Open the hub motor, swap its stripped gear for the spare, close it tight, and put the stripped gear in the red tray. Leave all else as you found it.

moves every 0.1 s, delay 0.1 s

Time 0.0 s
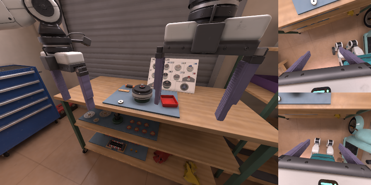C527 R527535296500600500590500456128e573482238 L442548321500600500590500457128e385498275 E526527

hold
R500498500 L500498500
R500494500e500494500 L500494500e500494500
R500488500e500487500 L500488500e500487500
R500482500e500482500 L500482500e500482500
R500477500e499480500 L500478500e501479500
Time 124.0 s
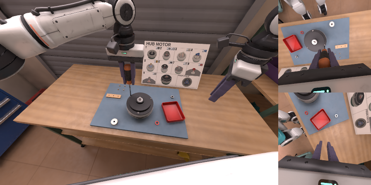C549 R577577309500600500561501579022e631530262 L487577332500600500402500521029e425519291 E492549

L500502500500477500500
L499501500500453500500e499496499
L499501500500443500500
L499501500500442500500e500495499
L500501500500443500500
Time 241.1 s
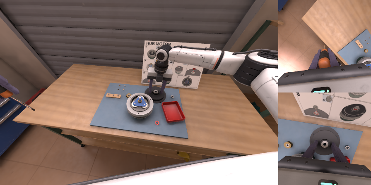C549 R527617352499600500599501487062e586539306 L388561299500600500567500574029e365522233 E492549

hold
R500500500500500500460
R500500500500500500460
R500500500500500500460
hold
R500500500500500500460
R500500500500500500490
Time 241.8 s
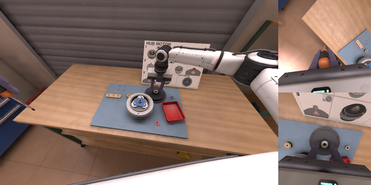C549 R527617352500600500599500487043e585539306 L388561299500600500567500574029e365522233 E492549

R500500500500500500490
R500500500500500500490
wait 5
R500483499
R500466499
R498452499e502476499
R495446495e499473500
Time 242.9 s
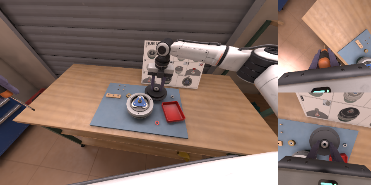C549 R527607351500600500599500487043e586536306 L388561299500600500567500574029e365522233 E492549

R491445491e498474499
R486450485e496477499
R477465475e492484501
R469481465e487488503
R465492460
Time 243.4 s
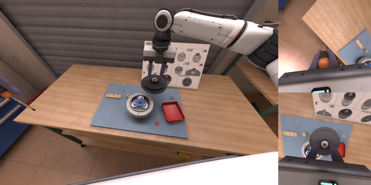C549 R518584342500600500599500487043e584524306 L388561299500600500567500574029e365522233 E492549

R463498459
R466504462
R471509468
R483516482
R495521494
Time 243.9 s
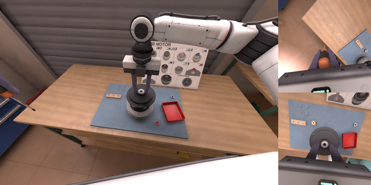C549 R500585322500600500599500487043e575522308 L388561299500600500567500574029e365522233 E492549

R501514500
hold
R500499500
hold
hold
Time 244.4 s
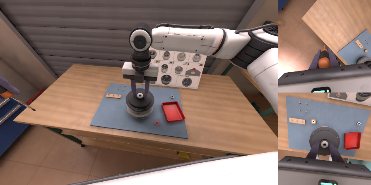C549 R500590322500600500599500487043e574525309 L388561299500600500567500574029e365522233 E492549

hold
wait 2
R500504500
R500508500
R500506500
hold
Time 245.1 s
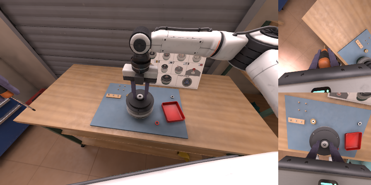C549 R500593322500600500599500487043e574527309 L388561299500600500567500574029e365522233 E492549

hold
R500508499
R500516500
R500515500e501503500
R500509500e501502500
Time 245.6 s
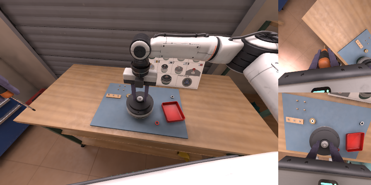C549 R500598322500600500599500487043e574529309 L388561299500600500567500574029e365522233 E492549

R500504500e501502500
hold
hold
R500501500500500500518
hold
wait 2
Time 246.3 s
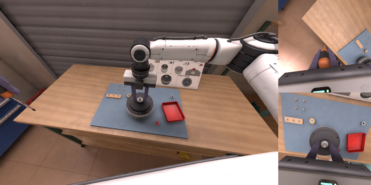C549 R500599322500600500599500487043e574529309 L388561299500600500567500574029e365522233 E492549

hold
hold
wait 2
R500487500
R499475501500501500500
R493472505500505501500
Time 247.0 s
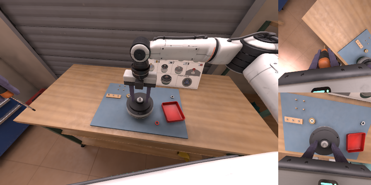C549 R500597322500600500599500487061e574528309 L388561299500600500567500574029e365522233 E492549

R485476511499511502460
R471484522497519504460
R459493530496525505460
R454501534496528505500
R453507535496529506500e455504499
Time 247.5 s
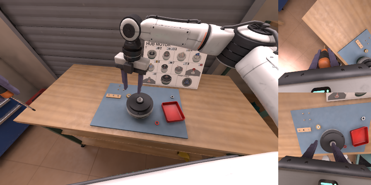C549 R488587331494600496592504460061e563525310 L388561299500600500567500574029e365522233 E492549

R458520532496529506480
R464533527495529505500
R474546519494529505500
R484551512495527504500
R493545506496520503500
